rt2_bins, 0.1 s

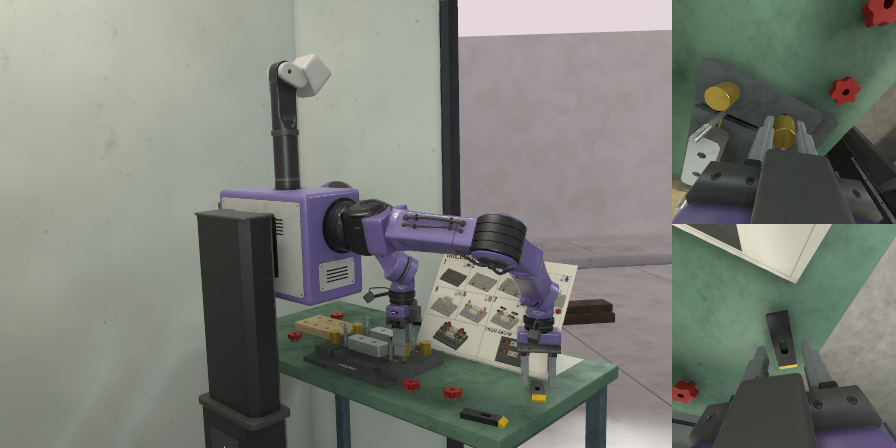R 403 -458 35, -1 0 -100, 56 -83 -1, 48. L 285 -146 73, 0 0 -100, -95 -30 0, 29. Base. Camera -893 -1189 613, 67 73 -13, 73 -68 -4

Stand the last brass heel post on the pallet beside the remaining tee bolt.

0 128 128 128 128 128 128 126 128 128 126 128 128 128 255 128 128 128
